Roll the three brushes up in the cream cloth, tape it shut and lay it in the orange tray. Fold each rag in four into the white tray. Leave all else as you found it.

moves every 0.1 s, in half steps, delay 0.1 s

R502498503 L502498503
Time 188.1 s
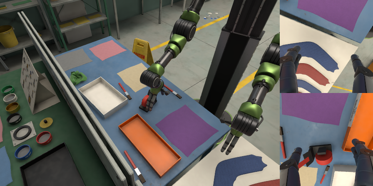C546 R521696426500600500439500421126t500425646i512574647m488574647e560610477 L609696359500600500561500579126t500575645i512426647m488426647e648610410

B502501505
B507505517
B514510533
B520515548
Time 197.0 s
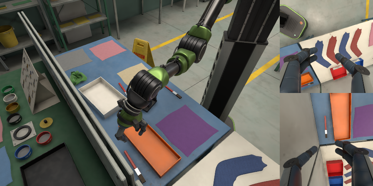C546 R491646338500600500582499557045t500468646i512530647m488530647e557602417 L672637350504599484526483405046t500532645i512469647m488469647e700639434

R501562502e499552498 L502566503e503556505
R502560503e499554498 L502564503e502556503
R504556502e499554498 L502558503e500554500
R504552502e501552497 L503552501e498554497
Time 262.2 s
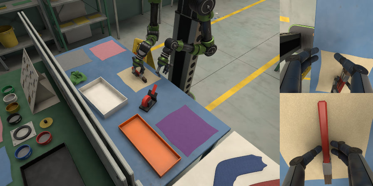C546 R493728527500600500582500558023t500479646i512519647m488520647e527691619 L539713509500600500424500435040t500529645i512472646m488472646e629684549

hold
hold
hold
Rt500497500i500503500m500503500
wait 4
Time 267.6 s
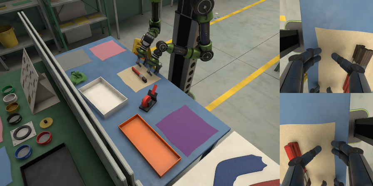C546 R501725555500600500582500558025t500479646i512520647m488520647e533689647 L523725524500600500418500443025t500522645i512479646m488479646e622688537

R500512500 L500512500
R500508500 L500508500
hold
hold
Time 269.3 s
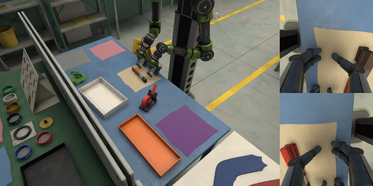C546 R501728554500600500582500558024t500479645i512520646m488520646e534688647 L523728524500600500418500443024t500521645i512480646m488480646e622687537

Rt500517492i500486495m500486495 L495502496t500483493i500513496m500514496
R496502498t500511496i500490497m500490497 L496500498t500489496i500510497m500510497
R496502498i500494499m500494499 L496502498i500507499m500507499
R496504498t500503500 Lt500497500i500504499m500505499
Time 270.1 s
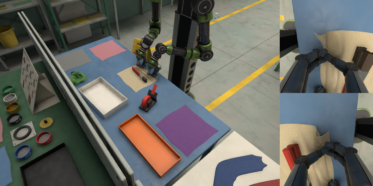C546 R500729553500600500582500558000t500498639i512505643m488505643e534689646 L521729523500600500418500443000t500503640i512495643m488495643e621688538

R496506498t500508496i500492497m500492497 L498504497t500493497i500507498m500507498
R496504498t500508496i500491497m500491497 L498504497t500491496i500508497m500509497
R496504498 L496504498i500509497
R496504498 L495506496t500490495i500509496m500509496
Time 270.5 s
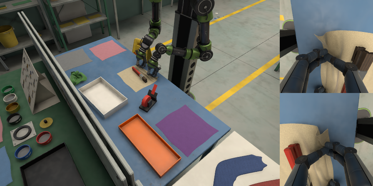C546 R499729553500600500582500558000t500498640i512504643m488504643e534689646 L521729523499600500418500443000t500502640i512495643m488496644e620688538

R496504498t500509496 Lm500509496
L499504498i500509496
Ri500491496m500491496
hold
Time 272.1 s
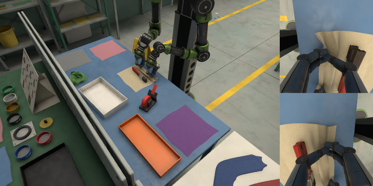C546 R497724552504600503582495558000t500499640i512503644m488504644e533690641 L519725521504600502418504443000t500501640i512496644m488497644e615689538

R492484495t500495505i500500503m500500503 L491484494
R496492498 L496490498504500495500
Rt500498501i500499500m500499500 Li500510495
Rt500507497i500493497m500493497
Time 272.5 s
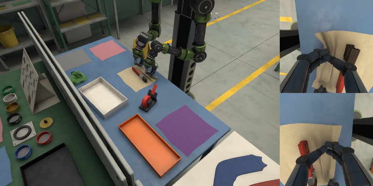C546 R496722551508599506581490557000t500494645i512504647m488505647e532691636 L517722520508600505419510443000t500501641i512496644m488497644e609690538

Rt500502500i500497499m500497499 L503500501
Rt500502500i500498499m500498499 L501498502
hold
Ri500499499
hold
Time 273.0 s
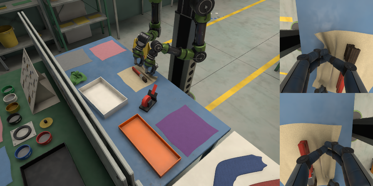C546 R496722551508599506581490557000t500495645i512504647m488504646e532691635 L518722520508599506419510443000t500501641i512496644m488497644e609690538

hold
Ri500498499
hold
hold
hold
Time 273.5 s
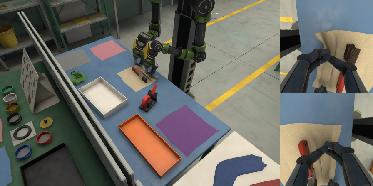C546 R496722551508599506581490557000t500495645i512504647m488504646e532691635 L518722520508599506419510443000t500501641i512496644m488497644e609690538

hold
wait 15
R504500502498500501500t500499500i500500499m500500499
R504502502498502504500t500497500i500503500m500503500
R505502504t500491501i500509500m500509500
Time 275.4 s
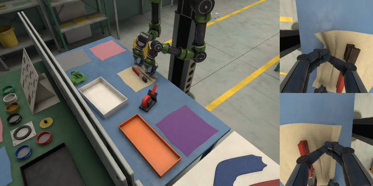C546 R496722551508600506581490557000t500495645i512504646m488504646e532691636 L518722520508599506419510443000t500501641i512496644m488497644e609690538

R505502504496502505500t500495501i500505501m500505501
R505502504496502505500t500490500i500510500m500510500
R505502504496502505500t500496500i500504500m500504500
R505504504498502504500t500492500i500508500m500508500
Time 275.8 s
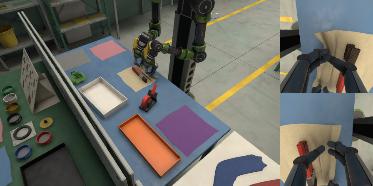C546 R497723551505600504582494556008t500487645i512512647m488512647e533690638 L518722520508599506419510443000t500501641i512496644m488497644e609690538

R505504504498502504500t500497500i500504500m500504500
R505504504498502504500t500493500i500508500m500508500
R505504504496502505500t500496500i500504500m500504500
R507504503496502505500t500493500i500507500m500507500
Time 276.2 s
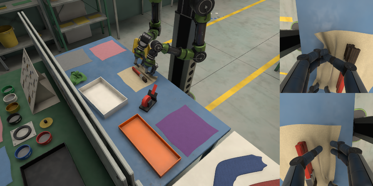C546 R497724552503600502583496556021t500480645i512519647m488519646e533690640 L518722520508599506419510443000t500501641i512496644m488497644e609690538

R507506503498502504500t500496500i500504500m500504500
R505510504498502504500t500494500i500506500m500506500
R505512504499504503500
R505514504t500496500i500504500m500504500
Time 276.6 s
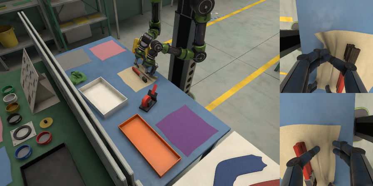C546 R498725552501600500584499554033t500474645i512525647m488525647e533690642 L518722520508599506419510443000t500501641i512496644m488497644e609690538

R504514502498504501500
R504512502
R501508502
R501504502
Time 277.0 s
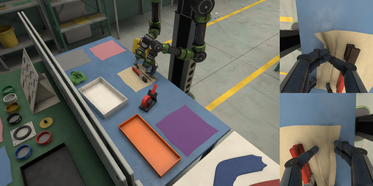C546 R498727553500600500585500553039t500471646i512528647m488528647e533689644 L518722520508599506419510443000t500501641i512496644m488497644e609690538

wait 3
R503500501
R503502501
R503506501
R501506502
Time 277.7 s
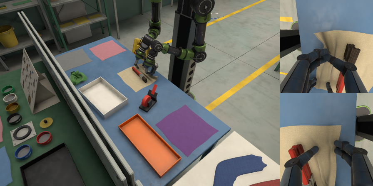C546 R498728553500600500585500553039t500471646i512528647m488528647e533689644 L518722520508599506419510443000t500501641i512496644m488497644e609690538

R501508502
hold
R501506502
Rm500501500
R500504500t500503500i500498500m500498500
Rt500510497i500492498m500492498
Rt500518495i500487497m500486497
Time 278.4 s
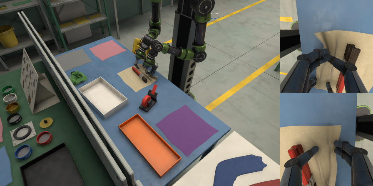C546 R498728553500600500585500553039t500471645i512527646m488528646e533689644 L518722520508599506419510443000t500501641i512496644m488497644e609690538

R500504500t500521493i500484496m500484496
R497502499t500516494i500486496m500486496
R497502499t500508498i500491499m500492499
R499504498t500501501i500497500m500497500
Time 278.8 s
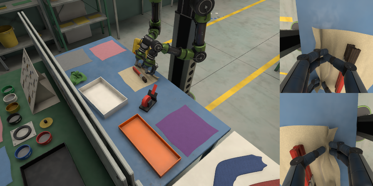C546 R498729553500600500585500553008t500489640i512514643m488514643e533689644 L518722520508599506419510443000t500501641i512496644m488497644e609690538

R499504498t500494504i500504502m500504502 Lt500507505i500497503m500497503
R501498502t500487506i500510504m500510504 Lt500505505i500500503m500499503
Rt500485505i500512504m500512504 Lt500506503i500498501m500498501
Rt500488504i500512504m500512504 Lt500494497i500507497m500507497
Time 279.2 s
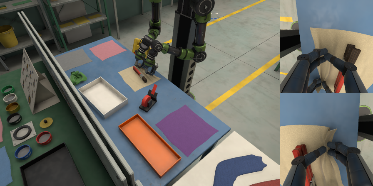C546 R498729552500600500585500553002t500491641i512510643m488510643e533689644 L518722520508599506419510443000t500503643i512495645m488495645e609690538

Rt500491503i500510503m500510503 Lt500484491i500513493m500514493
Rt500493502i500508502m500508502 Lt500481490i500515493m500516493
Ri500507502m500507502 Lt500489495i500509496m500509496
Lt500496499i500504499m500504499
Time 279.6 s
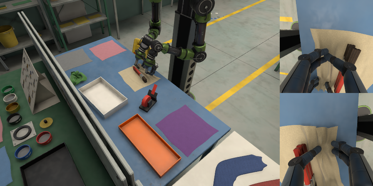C546 R498728552500600500585500553026t500478646i512521646m488521647e533689644 L518722520508599506419510443000t500502643i512497645m488498645e609690538

Rm500504501 Lt500503501i500499500m500499500
Li500499500m500499500
Ri500503501m500503501 Lt500501500
Rt500503499i500499500m500498500
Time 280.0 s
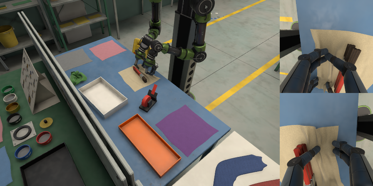C546 R498728552500600500585500553031t500476646i512523647m488524647e533689644 L518722520508599506419510443000t500505644i512496646m488496646e609690538

Rt500512496i500491497m500491497
R501504502t500520492i500485495m500485495
R501504502t500520492i500484495m500484495 Li500501500
Rt500514494i500488496m500488496 Lm500501500
R500502500t500506499i500494499m500494499
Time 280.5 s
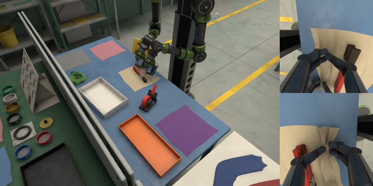C546 R498729552500600500585500553002t500492640i512511643m488511643e533689644 L518722520508599506419510443000t500504644i512496646m488496646e609690538

R499504498t500500502i500498501m500498501
R499506498t500497503i500500502m500500502 Lt500499500
R499506498t500501501i500497500m500497500 Li500501500m500501500
R497508499t500500501i500498500m500498500
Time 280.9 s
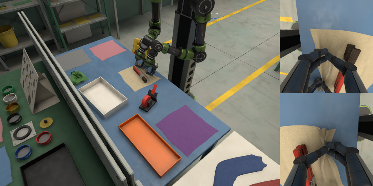C546 R497729552500600500585500553000t500496640i512508643m488508643e533689644 L518722520508599506419510443000t500505644i512496646m488496646e609690538

R496508498t500498502i500501501m500500501
Rt500496503i500502502m500502502
Rt500495503i500503502m500503502
Rt500495503
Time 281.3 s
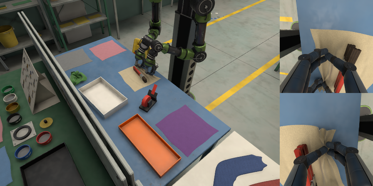C546 R497729552500600500585500553000t500494641i512507643m488508644e533689643 L518722521508600506419510443000t500504644i512496646m488496646e609690538

Ri500503503m500503502
Rt500495503i500504503
Rt500495503m500503502
R500508500i500504502
R498506501i500502502m500502502
R497506499t500501500i500499500m500499500
R497504499t500508497i500494498m500493498
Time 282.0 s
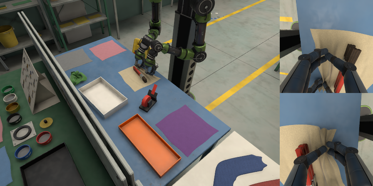C546 R497728552500600500585500553000t500492643i512508645m488509645e533690643 L518722520508600506419510443000t500504644i512496646m488496646e609690538

R496504498t500515492i500488495m500487494
R496504498t500514492i500488495m500487494
Rt500513493
Rm500489495
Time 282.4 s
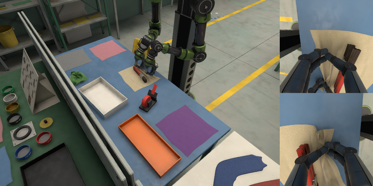C546 R496729551500600500585500553000t500496642i512506644m488506644e533690642 L518722520508599506419510443000t500504644i512496646m488496646e609690538

hold
R500504500
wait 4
L503502501498500501500t500501501i500499500m500499500
L503502501498502504500t500504501i500497500m500497500
R501504502 L504504502t500510501i500491500m500491500
L504504502498502504500t500506501i500495500m500495500
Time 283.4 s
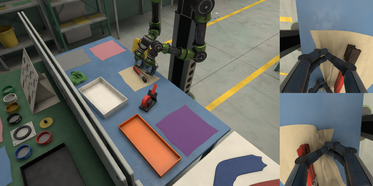C546 R496729551500600500585500553000t500496642i512506644m488506644e533690642 L518722520508600505419510443000t500505644i512496646m488496646e610690538

L504504502498502504500t500510500i500490500m500490500
L504504502496502505500t500504500i500496500m500495500
L504504502498502504500t500508500i500491500m500491500
L504504502498502504500t500504500i500496500m500496500
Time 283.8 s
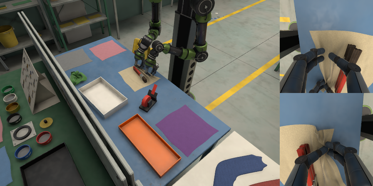C546 R496729551500600500585500553000t500496642i512506644m488506644e533690642 L518723521506600504418507444009t500514645i512488646m488488646e612690538

L503504501498502504500t500508500i500492500m500492500
L503504501496502505500t500504500i500496500m500496500
L503506501496502505500t500507500i500493500m500493500
L504508502498502504500t500504500
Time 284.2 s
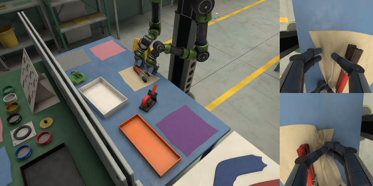C546 R496729551500600500585500553000t500496642i512506644m488506644e533690642 L519723521503600502417504445025t500522645i512480646m488480646e614689538

L506510501499502503500t500506500i500494500m500494500
L504512502499502503500
L504514502t500504500i500496500m500496500
L504516502
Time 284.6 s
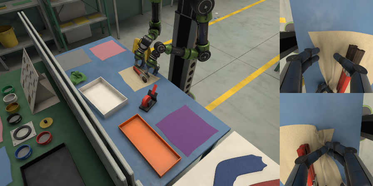C546 R496729551500600500585500553000t500496642i512506644m488506644e533690642 L519725521501600501416501446035t500527645i512475646m488474646e617689538

L503514501
L503510501
L502504499498500501500
hold
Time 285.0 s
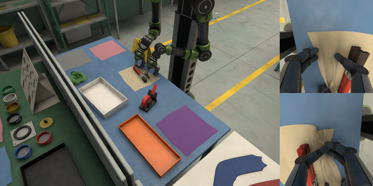C546 R496729551500600500585500553000t500496642i512506644m488506644e533690642 L520727521501600500416501446041t500530645i512472646m488472646e618689539

hold
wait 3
L499500503
hold
L498500501
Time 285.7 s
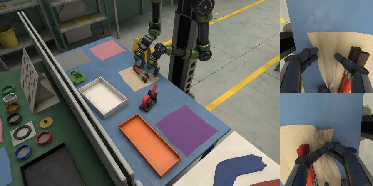C546 R496729551500600500585500553000t500496642i512506644m488506644e533690642 L520728521500600500416500446042t500530645i512472646m488471646e619688539

hold
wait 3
L501502502
L501504502
L501506502
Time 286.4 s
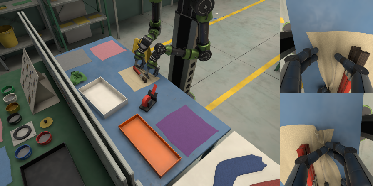C546 R496729551500600500585500553000t500496642i512506644m488506644e533690642 L520728521500600500416500446042t500530645i512472646m488471646e618688538

L500508500
hold
L500506500i500499501m500499501
hold
L503504501
L500504500t500492498i500505499m500505499
Lt500484495i500512497m500512497
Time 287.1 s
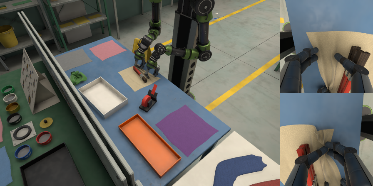C546 R496729551500600500585500553000t500496642i512505644m488506644e533690642 L519728521500600500416500446041t500530645i512472646m488471646e618688538

Lt500479493i500516496m500516496
L500504500t500483494i500514496m500514496
L500502500t500492499i500508499m500508499
L499502498t500500502i500502501m500502501
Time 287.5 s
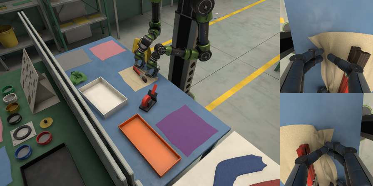C546 R496729551500600500585500553000t500496642i512505644m488506644e533690642 L519729521500600500416500446006t500509639i512487642m488487642e618689538

L499504498t500505504i500497502m500497502
Lt500511505i500492503m500492503
L500504500t500514504i500489503m500489503
Lt500514504i500489503m500489503
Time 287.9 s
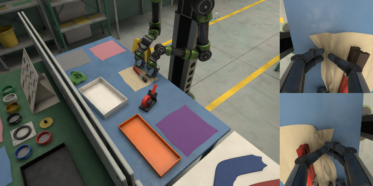C546 R496729551500600500585500553000t500496642i512505644m488506644e533690642 L519729521500600500416500446011t500513642i512485644m488485644e618689539

Lt500513503i500490503m500490503
Lt500511503i500491503m500491503
L502506499t500511502m500492502
Lt500505502i500496502m500497501
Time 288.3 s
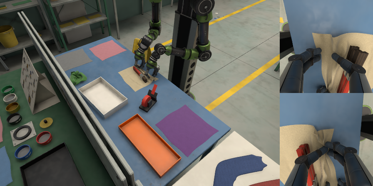C546 R496729551500600500585500553000t500496642i512505644m488506644e533690642 L519728521500600499416499446027t500523645i512479646m488478646e618689539

L500506500t500496500i500502500m500503500
Lt500489497i500507498m500509498
L500506500t500482494i500512496m500515496
L499506498t500481492i500515495m500517494
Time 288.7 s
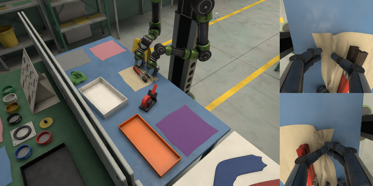C546 R496729551500600500585500553000t500496642i512505644m488506644e533690642 L519728521500600500416500446019t500518644i512482645m488481646e618689538

Lt500486494i500512496m500513496
Lt500494499i500507499m500507499
L500502500t500502503i500501502m500500502
L500504500t500504504i500499502m500498502
L500506500t500504503i500498502m500498502
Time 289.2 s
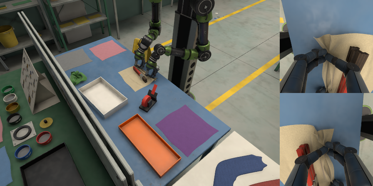C546 R496729551500600500585500553000t500496642i512505644m488506644e533690642 L518729520500600500416500446000t500506640i512493643m488493643e617689539

Lt500504503i500497502m500497502
L500506500t500505502i500496502m500497502
Lt500505502m500497502
L500506500t500506502i500495502m500496502
L500506500t500506503i500494502m500495502
L499506498t500507503i500493502m500494502
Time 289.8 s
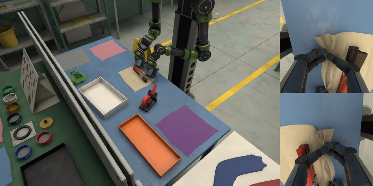C546 R496729551500600500585500553000t500496642i512505644m488506644e533690642 L518729520500600500416500446000t500509642i512492644m488492644e617689539

Li500496502m500496502
L499506498t500501501i500501501m500500501
Lt500495498i500506499m500505499
L499506498t500488494i500511496m500510496
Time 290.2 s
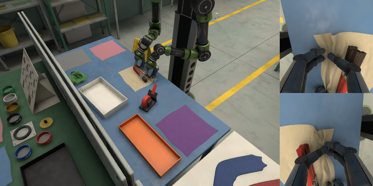C546 R496729551500600500585500553000t500496642i512505644m488506644e533690642 L518728520500600500416500446006t500512644i512489645m488489645e617689539

L499504498t500484493i500513495m500513495
L497502499
L497502499
Lt500489495i500510496m500509496
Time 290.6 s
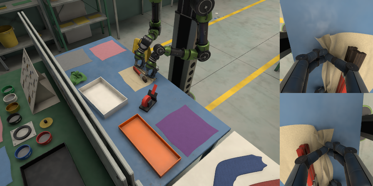C546 R496729551500600500585500553000t500496642i512505644m488506644e533690642 L517729520500600500416500446000t500504641i512495644m488495643e616689539

L500504500
L500506500t500490495
Lt500492496i500508497m500509497
Lt500493497i500506498m500507498
Lt500492496i500508497m500508497
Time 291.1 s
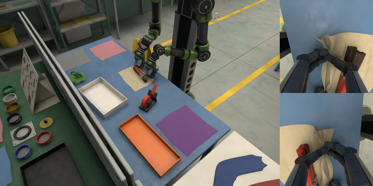C546 R496729551500600500585500553000t500496642i512505644m488506644e533690642 L517729520500600500416500446000t500503641i512496644m488496644e616689539

Lt500490495i500509496m500510496
L499504498t500489495
Li500509496
Lm500510496
L500506500t500489494i500510496
Lm500511495
hold
Li500510495
Lt500488494
